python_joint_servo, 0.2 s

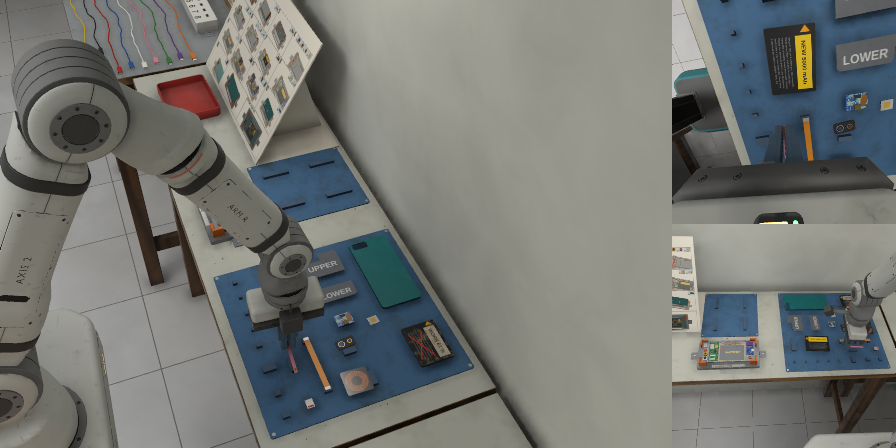R joints -5 23 128 0 29 -82, 460 38 33, 0 0 -100, 100 -5 0, 4. Torso joints 440. Camera 291 -598 965, 26 66 -71, 94 -35 2
arm.servo_j([-0.092, 0.396, 2.238, 0.007, 0.510, -1.432])
arm.gripper.move(0.004)
torso.move(0.440)

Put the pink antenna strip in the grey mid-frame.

arm.servo_j([-0.176, 0.365, 2.210, 0.006, 0.570, -1.356])
arm.gripper.move(0.000)
